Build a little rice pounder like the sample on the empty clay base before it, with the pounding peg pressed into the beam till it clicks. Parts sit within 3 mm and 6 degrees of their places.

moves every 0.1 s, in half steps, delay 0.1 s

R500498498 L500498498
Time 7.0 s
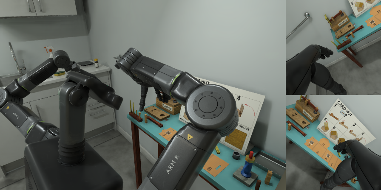C524 R506581408500600500574500567096t515488623i521606624m504606625r487607622l472604602e535548329 L426588463500600500426500433096t515512623i521394624m504394625r487393622l472396602e345577421

R499490496 L499490496
R497474494502500500500e501494508 L497474494502500500500e498496512
R495454493502500498500e501482510 L497454492e497484519
R495440493e497470508 L497440494502500498500e497468521
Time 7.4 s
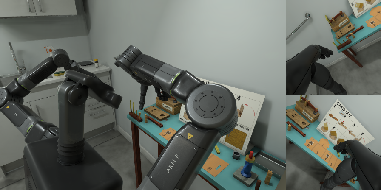C524 R505578408500600500574500567096t515488623i521606624m504606625r487607622l472604602e534547329 L425585463500600501426500433096t515512623i521394624m504394625r487393622l472396602e345576421

R497440494e493464505 L497440496e500456516
R502446498e492464503 L502446498500500500500e500454512
R504456501e494466503 L504454499e501454510
R506468501500500502500e498470502 L506464501e499462510
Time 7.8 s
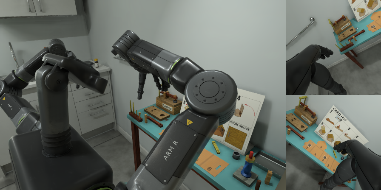C524 R505566407501600500574499567096t515488623i521606624m504606625r487607622l472604602e534541330 L425574463501600501426501433096t515512623i521394624m504394625r487393622l472396602e345568424

R507484503500500502500e501482504 L507480503498500500500e500478512
Re503496504 Le502496512
hold
hold
